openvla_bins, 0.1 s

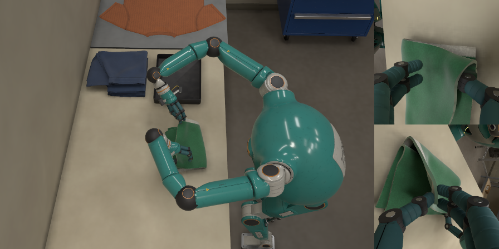R -30 -25 1903, 48 83 29, 48 3 -88, 0, tips 0 -10 145, 12 7 148, -12 7 149. L -16 157 1858, 50 46 73, -86 38 35, 40, tips 0 29 145, 12 -28 146, -12 -28 146. Base. Camera 1651, 0 -58 -81

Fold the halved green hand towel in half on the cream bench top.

128 128 128 128 128 128 0 128 128 128 128 128 128 128 128 128 128 131 126 128 128 128 80 128 128 128 128 128 128 128 128 128 128 128 128
